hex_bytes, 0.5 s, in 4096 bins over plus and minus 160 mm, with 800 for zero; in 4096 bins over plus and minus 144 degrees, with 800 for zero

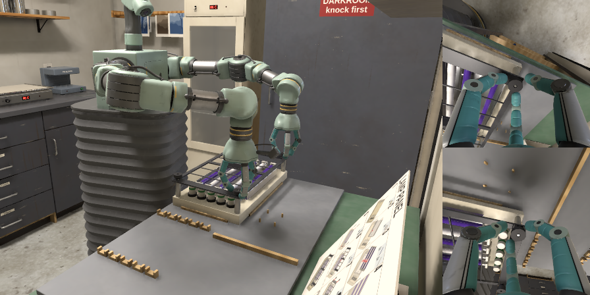R 57 398 866, 1 100 0, -72 1 -69, 37, tips 0 -26 146, 22 13 147, -27 2 146. L 240 396 1189, 0 100 0, 91 0 42, 36, tips 0 26 147, 22 -13 146, -22 -13 146. Base. Camera 1359, 1 30 95, 100 -2 0

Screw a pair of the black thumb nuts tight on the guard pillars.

7FF8057FC8067FF4ACC048008008008008008008048158048077FE8037FC8004BFBE58008008008008008008008008007FF7FB7FF
